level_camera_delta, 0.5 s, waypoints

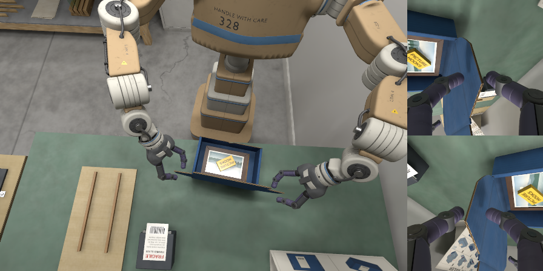R -78 634 75, 36 83 -43, 55 19 82, 27, tips 0 -22 146, 0 21 147. L 237 633 8, -50 83 -26, 18 -19 -96, 27, tips 0 22 146, 0 -22 146. Base. Camera 824, 0 96 29, 100 -1 0

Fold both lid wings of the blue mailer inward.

R500500500500500500484t500508500i500490500 L500500500500500500486t500492500i500507500 B500500500
